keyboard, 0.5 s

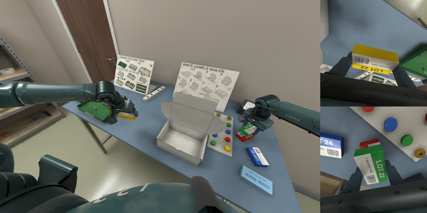R 501 482 374, 24 97 9, -37 0 93, 50. L -171 393 411, 11 90 42, -97 0 24, 86. Base. Head 18 40. Camera 558, 0 65 76, 100 0 0

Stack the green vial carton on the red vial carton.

R> d5 f25 w2 z26 L> x10
